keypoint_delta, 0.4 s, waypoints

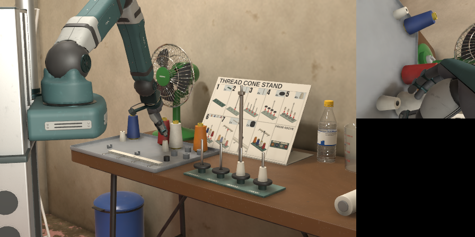R -55 416 1914, 44 90 7, -15 0 99, 31, tips 15 24 125, 24 70 126, 6 70 125. Base. Camera 1233, 0 19 98, 100 0 0

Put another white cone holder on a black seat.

R500544500501500496499500504t500500500i500500500m500501501 B500500500
